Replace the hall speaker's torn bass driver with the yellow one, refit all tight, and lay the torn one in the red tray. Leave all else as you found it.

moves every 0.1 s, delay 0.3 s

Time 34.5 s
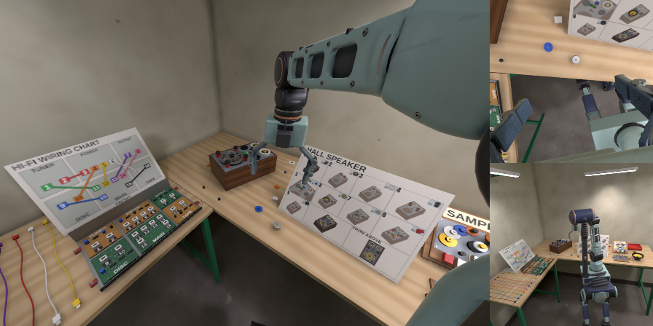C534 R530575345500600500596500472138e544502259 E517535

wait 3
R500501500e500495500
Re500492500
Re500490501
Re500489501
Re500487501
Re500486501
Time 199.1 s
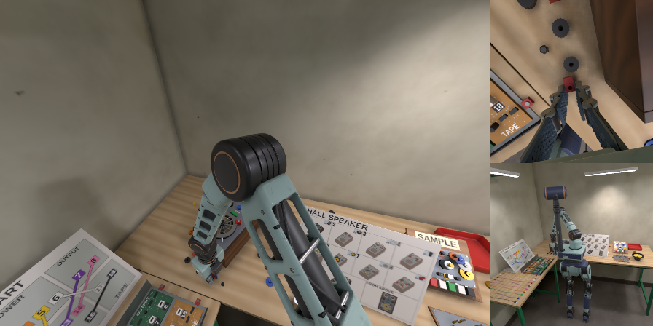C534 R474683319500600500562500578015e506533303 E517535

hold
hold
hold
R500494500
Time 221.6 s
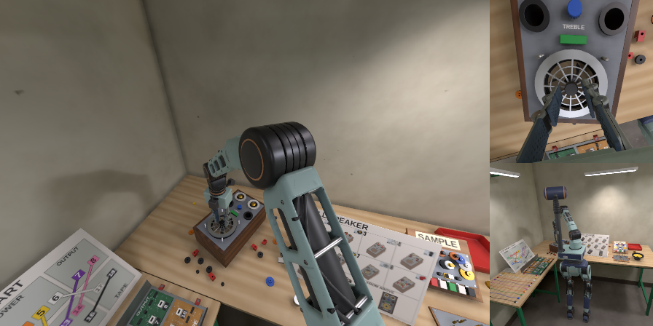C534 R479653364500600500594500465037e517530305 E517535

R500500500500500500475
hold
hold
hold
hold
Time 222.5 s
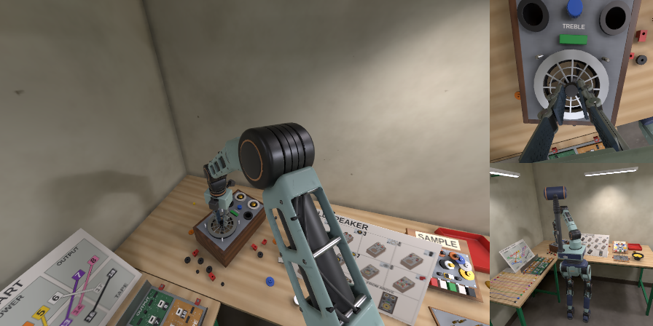C534 R479654364500600500594500465023e517530305 E517535

R500478500
R500481500
hold
hold
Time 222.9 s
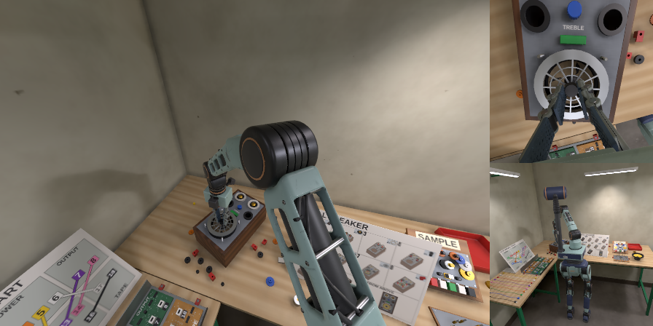C534 R479650364500600500594500465022e517528304 E517535

R500500500
hold
R494498498
R483496496500501500500
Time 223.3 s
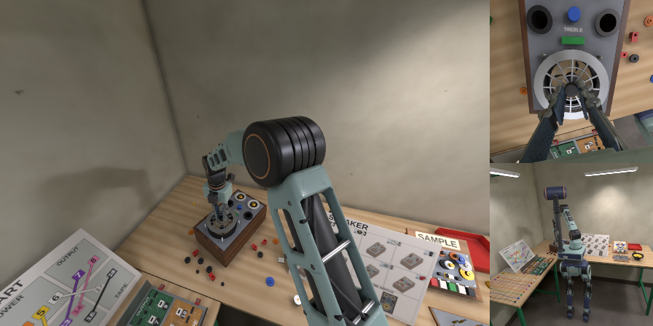C534 R479645364500600500594500465022e518526302 E517535

R470496494500503500500
R460497492500504500500
R454499490500505500500
R450500489500505501500
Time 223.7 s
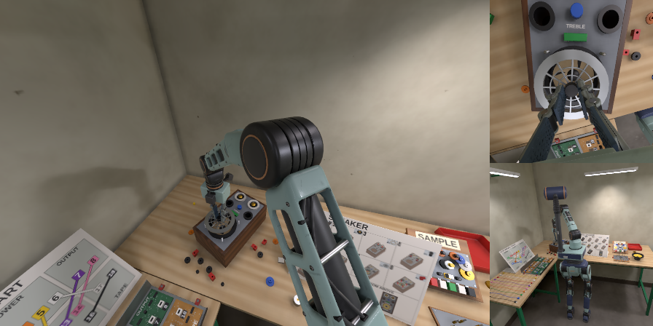C534 R477645363500600500594500465022e517527302 E517535

R447500489500506501500
R448499489500506500500
R448499489500506500500
R448500489501506501500
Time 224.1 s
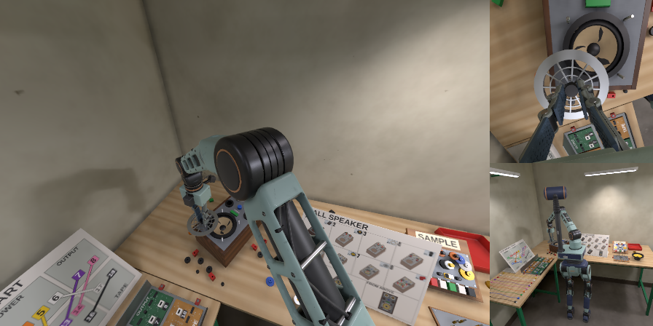C534 R456644359500600500591500458022e507531301 E517535

R452507489501506501500
R457519490500506501500
R469534494500505501500
R485545498500505501500
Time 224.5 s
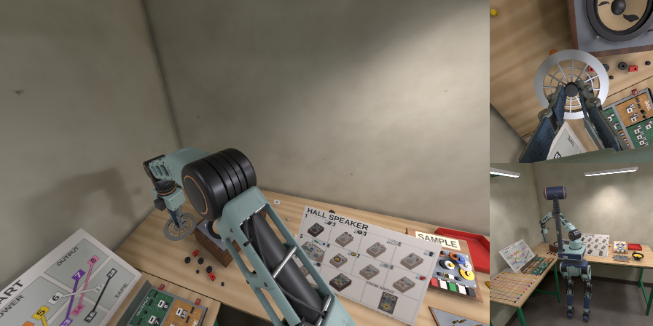C534 R436643354501600499587499451022e494541299 E517535

R496550500500506501500
R500549500501505501500
R500544500501503500500
R500537500
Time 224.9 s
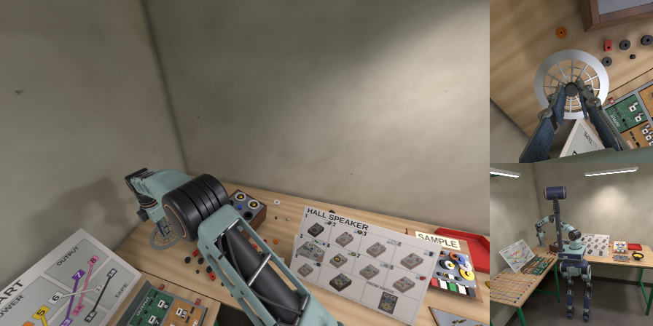C534 R420657350501600499582499442022e484555300 E517535

R500528501500501501500
R501520500
R501511500
hold
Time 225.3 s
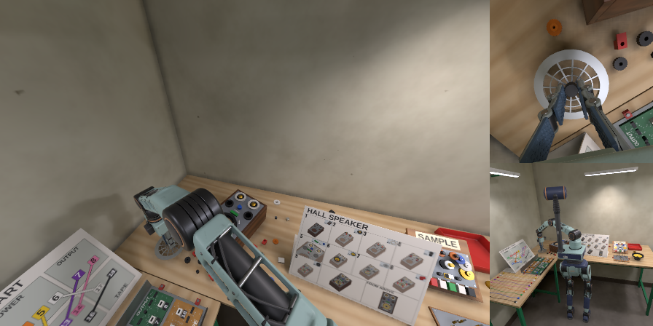C534 R420676350501600500579499438022e480566302 E517535

hold
E492504
E468514
E435528
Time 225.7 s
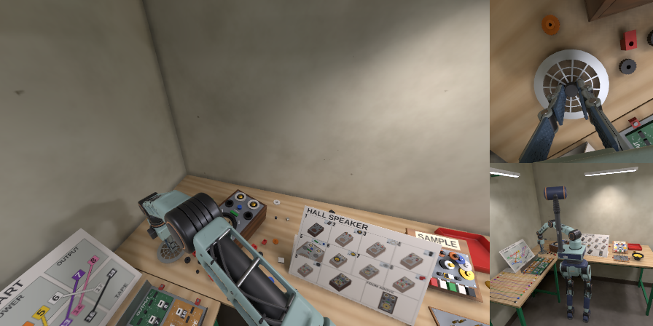C534 R420682351500600500578500438022e479569303 E517535

E404541
E385549
E384550
E401542
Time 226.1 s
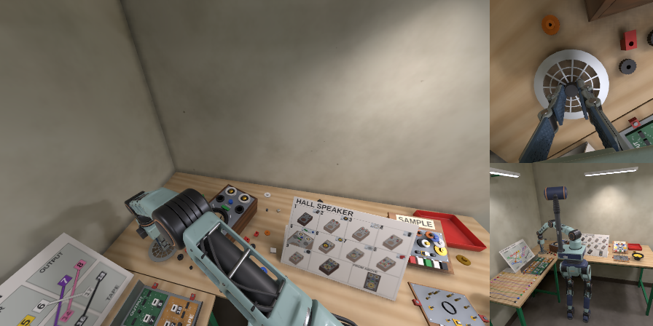C537 R406681341500600500585500447022e471568300 E510537

E435528
hold
hold
hold
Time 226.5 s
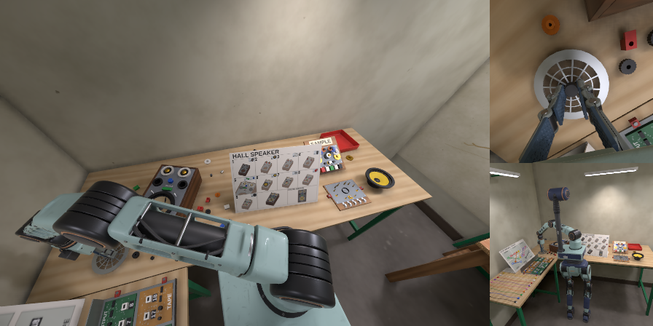C549 R366677285500600500600500492022e442564279 E483549

hold
hold
hold
R500500500500500500540
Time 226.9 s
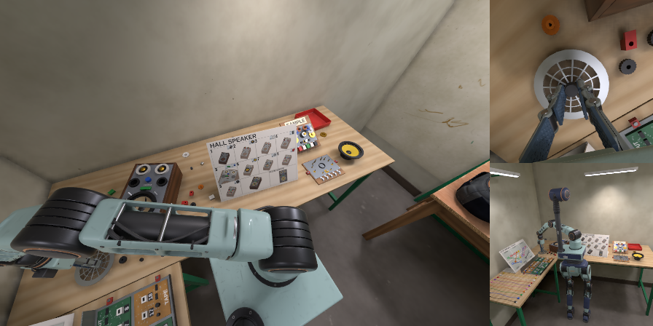C551 R361676270500600500600500504022e437563272 E476552

R500500500500500500540
R499499500500500500540
R499497500500500500540
R500489500500500500540
R501478500500500500540
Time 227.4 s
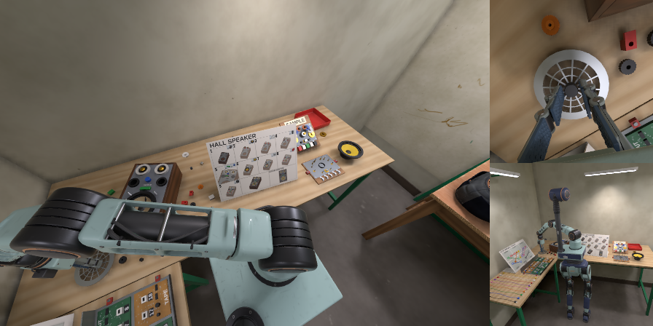C551 R361676270500600500600500504036e438563272 E476552

R500467500500500500540e506480503
R500460500500500500540e507478504
R500454500500500499539
R502450502
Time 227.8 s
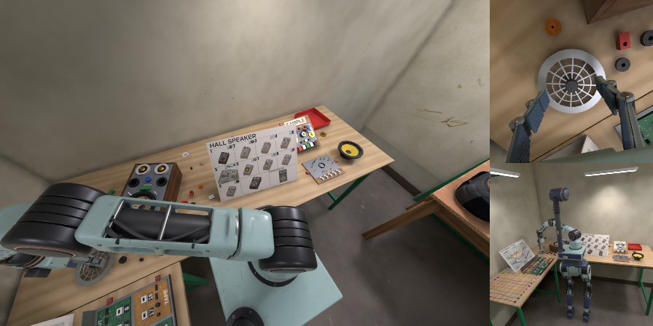C551 R361669270500600500600500504092e438559272 E476552

R508454510
R516462520
R523477531500500500500
R528491538
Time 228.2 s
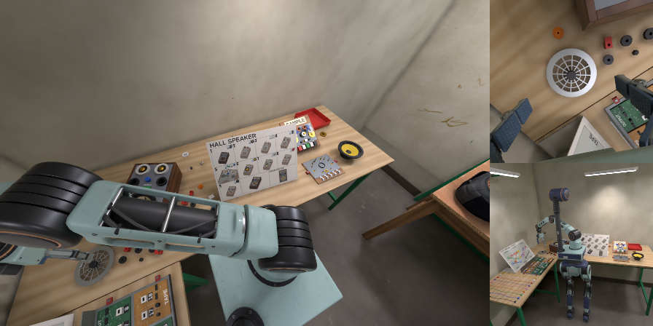C551 R362649270500600500600500504138e443548274 E476552

R532499542
R532500542
R532500542
R532500542
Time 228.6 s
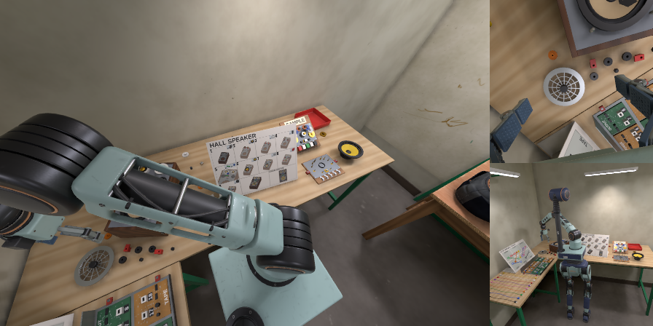C551 R372640284499600500600501504138e451534280 E476552

R532500541
R530501539
R527505536
R522510530
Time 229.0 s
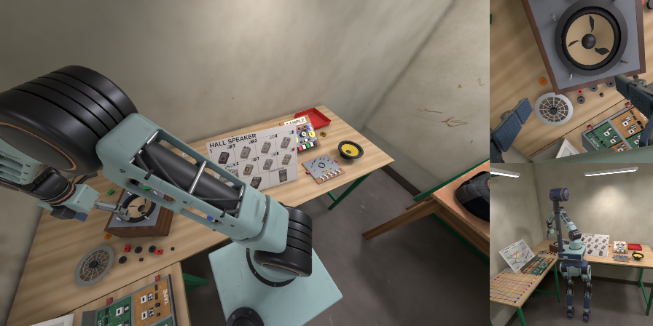C551 R386640303499600499600501504138e459526288 E476552

R513516518
R506518507
R502513501
hold
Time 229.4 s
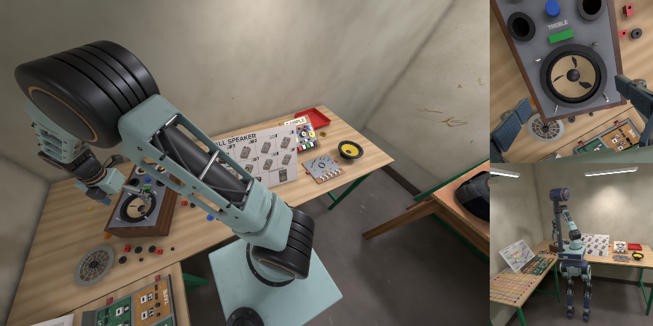C551 R396642316500600499600501504138e465522295 E476552

hold
hold
R499505500
R499510500
R500514500
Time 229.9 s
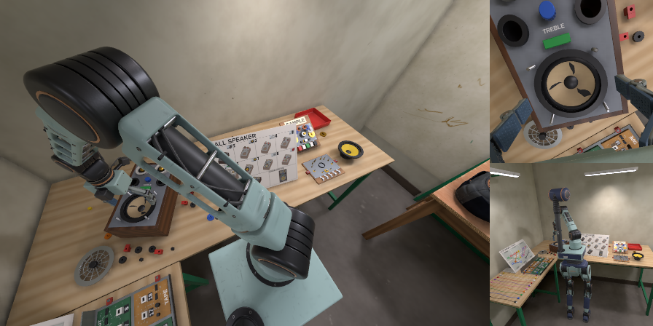C551 R397648318500600500600500504138e464524297 E476552

R500514500
R500513500
R500510500
R500506500
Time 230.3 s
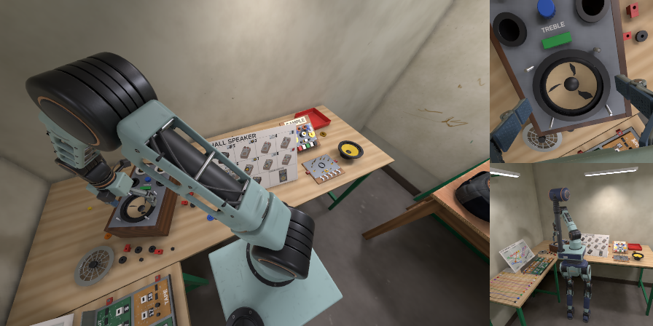C551 R397650318500600500600500504138e462526297 E476552

hold
hold
hold
R500500500500500500486
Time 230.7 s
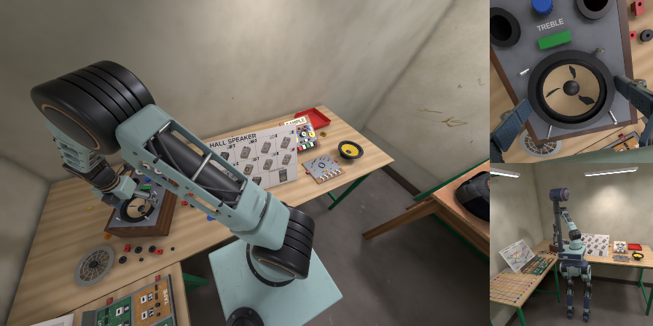C551 R397656318500600500600500504138e460528298 E476552

hold
hold
hold
hold
hold
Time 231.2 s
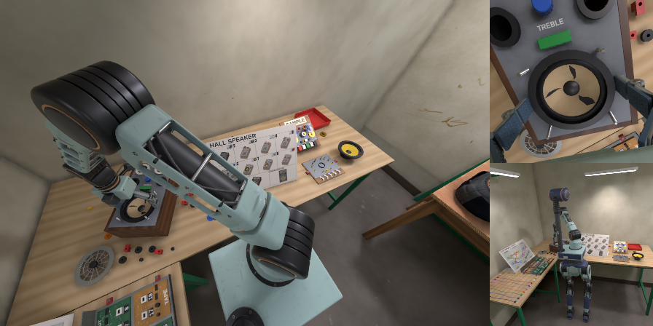C551 R397656318500600500600500504134e460528298 E476552

R500497500
R500491500
R500481500
R500472500
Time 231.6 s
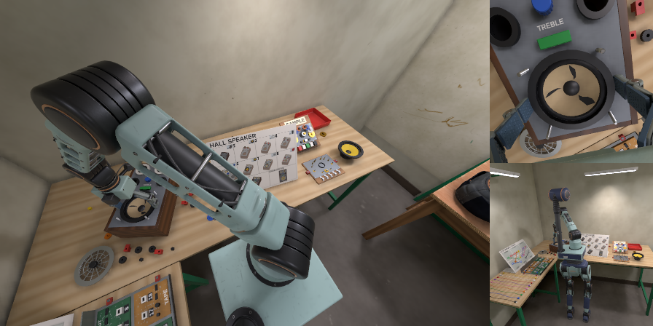C551 R397656318500600500600500504133e460528298 E476552

R500468500
R499469500
R500477500
R501489500
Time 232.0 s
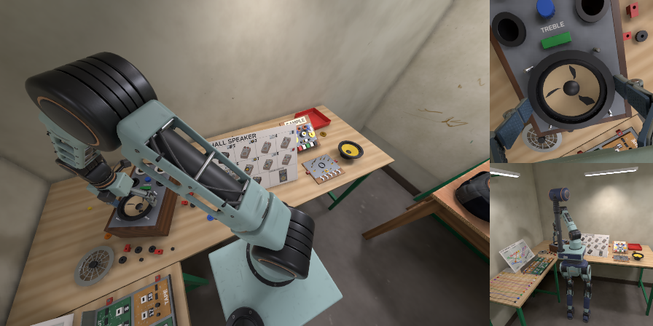C551 R398651318500600500600500504133e463525297 E476552

hold
R500499500
hold
R501492499500499500500
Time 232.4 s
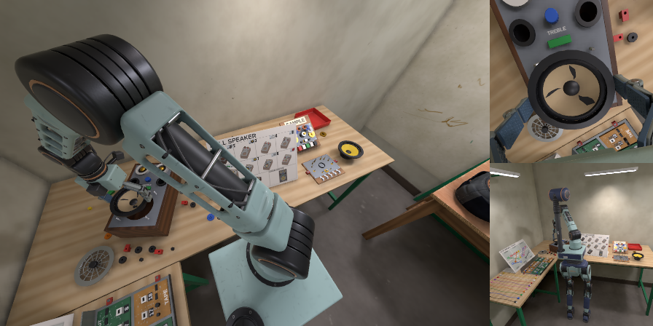C551 R397640318500600500600500504133e466521295 E476552

R503480499500497500500
R513475496500494500500
R529480491500490500500
R541488487500487500500
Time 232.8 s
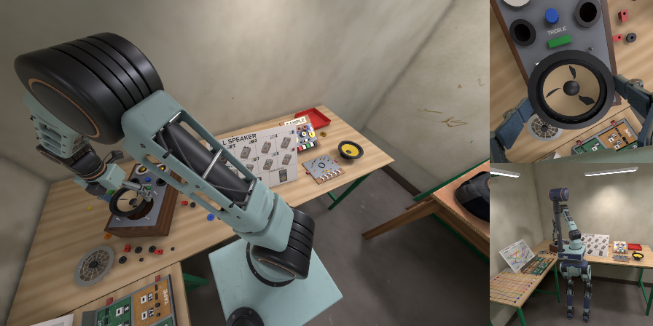C552 R398638317500600500600500505133e467520295 E476552

R547494485500486500500
R548498485500486499500
R548499485500486499500
R548499484500485499500
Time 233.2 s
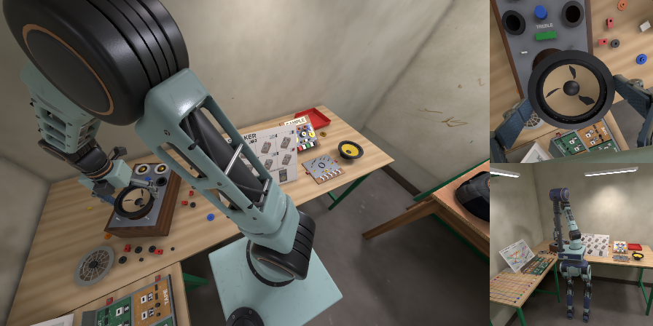C551 R408632314499600500598501519133e478511292 E476552

R548500484499485499500
R543509486499486499500
R535524489500486499500
R522537493500486499500
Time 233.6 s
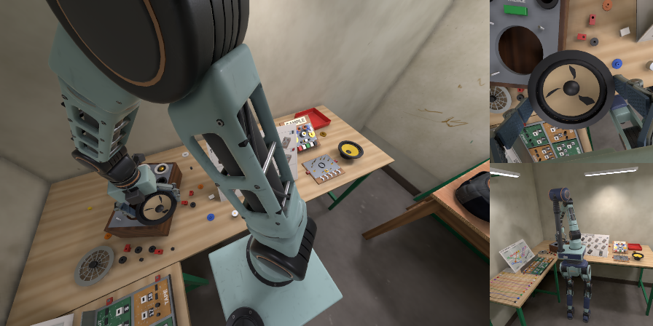C551 R432632307499600500590501543133e492503288 E476552

R509545497500486499500
R502547500500487499500
R500544500500489499500
R500537500500492500500
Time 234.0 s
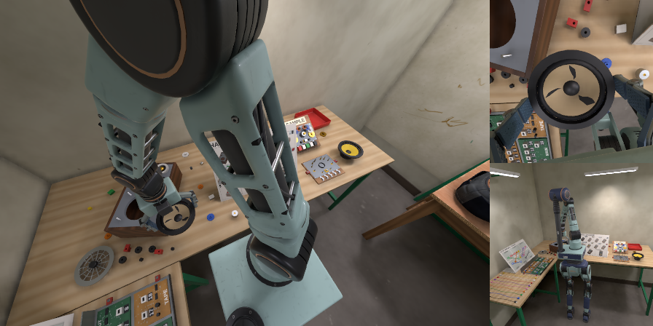C551 R445644303499600500579501561133e496501288 E476552

R500531500
R501523500
R500516500
R500509500
